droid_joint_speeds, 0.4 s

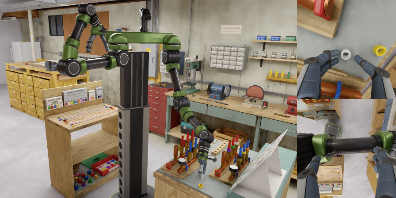R joints 69 80 130 1 110 -1, 144 -380 1643, 0 0 -100, 39 -92 0, 126, tips 0 -75 146, 12 74 147, -12 74 147. L joints -6 24 51 38 -52 114, 632 111 905, 0 0 -100, 59 -81 0, 36, tips 0 27 145, 12 -25 146, -12 -26 146. Torso joints 839. Base. Camera 1548 -815 1733, -84 48 -27, 49 87 3

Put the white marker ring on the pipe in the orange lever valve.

[-0.01, 0.00, 0.00, 0.00, 0.00, 0.00, 0.00, 0.000, 0.000, 0.000, 0.000, 0.000, 0.000, 0.000, 0.000, 0.000, 0.00, 0.10, -0.28, 0.10, 0.12, -0.17, 0.87, 0.000, -0.028, 0.000, 0.000, 0.027, 0.000, 0.000, 0.029, 0.001, 0.000, 0.000, 0.000, 0.000]
